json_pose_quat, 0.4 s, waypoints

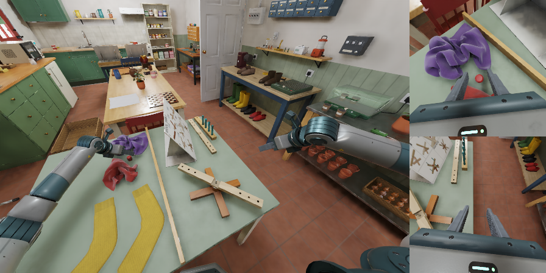R 543 -389 223, 58 8 -81, 14 -99 0, 54. L 791 357 56, 53 -17 -83, -30 -96 0, 57. Base. Head -10 40. Camera 138 -15 682, 75 -13 -65, -17 -98 0
{"right": {"position": [0.543, -0.389, 0.223], "rotation": [0.019, -0.949, -0.066, -0.308], "gripper": 0.054}, "left": {"position": [0.791, 0.357, 0.056], "rotation": [0.046, 0.946, -0.143, 0.289], "gripper": 0.057}, "base": [0.000, 0.000, 0.000], "head": [-0.174, 0.699]}

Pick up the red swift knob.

{"right": {"position": [0.543, -0.388, 0.223]}, "left": {"position": [0.791, 0.356, 0.025], "rotation": [0.045, 0.946, -0.143, 0.289]}, "head": [-0.175, 0.698]}
